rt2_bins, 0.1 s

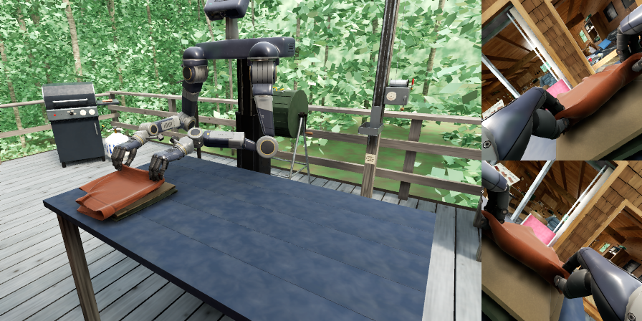R 540 -190 877, 49 16 -86, 82 26 51, 0, tips 20 45 122, 16 62 126, 4 58 125, -13 53 122, -27 55 110. L 513 2 875, 52 -5 -85, -86 -2 -52, 1, tips 16 -40 123, 21 -56 127, 3 -55 126, -12 -51 120, -28 -49 110. Base. Camera 1082 937 1302, -71 -62 -33, -65 76 -2

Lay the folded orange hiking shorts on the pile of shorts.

0 125 128 127 128 128 128 255 128 128 128 128 128 128 128 128 128 128 128 128 128 128 128 125 127 126 128 128 128 255 128 128 128 128 128 128 128 128 128 128 128 128 128 128 128 128 128 128
